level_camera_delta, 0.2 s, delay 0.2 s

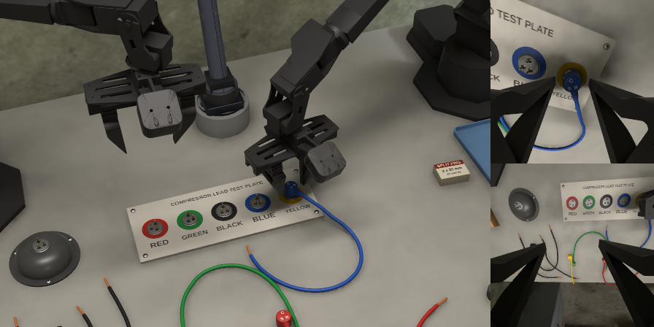R -161 729 813, -5 100 0, 95 5 30, 66. L 33 940 931, 1 100 0, 85 -1 53, 42. Camera 970, -3 69 72, 100 5 0

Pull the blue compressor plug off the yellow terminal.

R500500500 L500502500500500500491
